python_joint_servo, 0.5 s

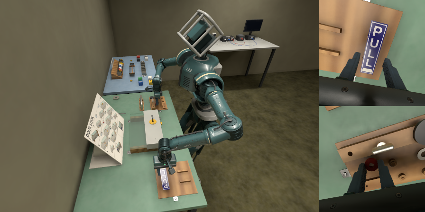R joints 53 54 -82 130 -121 86 80, 301 -180 37, 1 1 -100, -7 -100 -2, 25. L joints 90 91 -111 101 86 -69 -79, 345 506 68, 0 -1 -100, 100 1 0, 47. Torso joints 434. Base. Camera 429 1019 887, -10 -80 -59, -99 13 -1
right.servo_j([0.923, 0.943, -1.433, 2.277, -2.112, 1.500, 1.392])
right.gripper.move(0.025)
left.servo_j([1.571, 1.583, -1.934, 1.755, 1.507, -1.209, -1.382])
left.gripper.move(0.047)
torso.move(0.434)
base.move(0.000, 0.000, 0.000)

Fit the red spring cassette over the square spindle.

right.servo_j([1.101, 0.677, -1.415, 2.227, -1.953, 1.659, 1.048])
right.gripper.move(0.000)
